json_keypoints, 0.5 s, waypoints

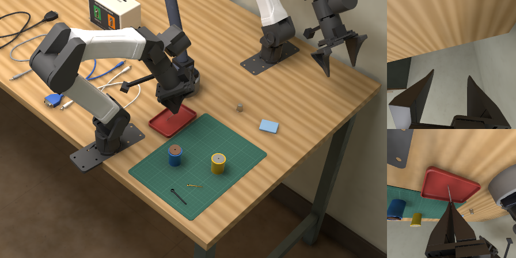R 97 -110 48, 34 37 -86, -73 68 0, 3. L 303 303 122, 70 -7 -71, 31 93 21, 75. Camera 1034 -907 1256, -51 47 -72, 65 76 5
{"right": {"points": [56.0, -154.4, 151.2, 105.3, -117.5, 47.6, 88.9, -102.2, 47.6]}, "left": {"points": [219.7, 311.3, 207.6, 318.0, 347.1, 132.0, 288.9, 258.9, 112.1]}}

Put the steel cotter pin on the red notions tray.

{"right": {"points": [68.6, -143.8, 125.0, 117.0, -107.5, 20.8, 101.5, -93.0, 20.8]}}
